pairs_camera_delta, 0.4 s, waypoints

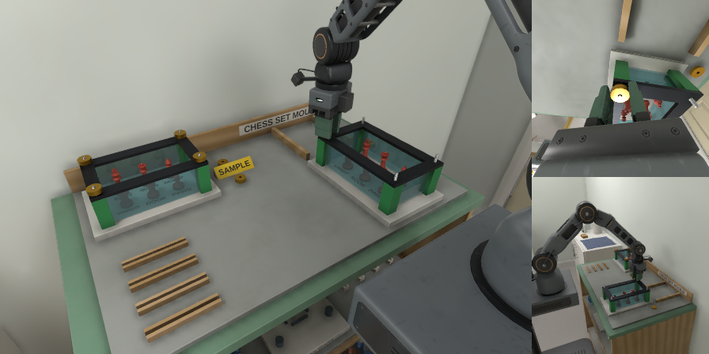R 142 -112 787, 1 82 57, 62 -46 64, 27. Base. Camera 495, -1 -81 -58

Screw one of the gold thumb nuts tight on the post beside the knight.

position x=-2 y=-2 z=+3 rotation rx=+1.0 ry=+42.1 rz=+30.1 grip=-6 | base forward=+0 left=+0 turn_left=+0.0
